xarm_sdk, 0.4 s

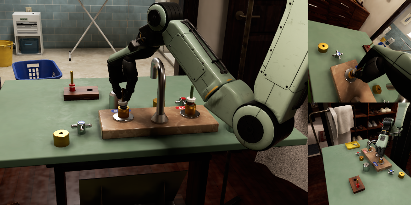R 547 96 908, 0 -1 -100, 96 26 -1, 0, tips 20 43 148, 22 69 150, 8 54 75, -14 51 67. Base. Camera -271 558 1278, 76 -53 -39, -56 -83 4
arm.set_servo_cartesian([546.7, 95.8, 908.4, -179.6, 0.4, 105.3])
arm.set_gripper_position(1)
arm.move_thumb(19.9, 42.5, 148.5)
arm.move_index(21.6, 69.4, 150.3)
arm.move_middle(8.3, 54.0, 75.4)
arm.move_ring(-13.5, 51.3, 67.3)
base.move(0.0, 0.0, 0.0)

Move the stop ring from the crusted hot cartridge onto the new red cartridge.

arm.set_servo_cartesian([546.7, 95.9, 908.9, -179.6, 0.3, 105.3])
arm.set_gripper_position(69)
arm.move_thumb(19.2, 36.4, 148.5)
arm.move_index(20.5, 76.5, 150.3)
arm.move_middle(8.3, 52.5, 86.0)
arm.move_ring(-13.5, 47.9, 76.6)
base.move(-0.1, 0.1, 0.0)
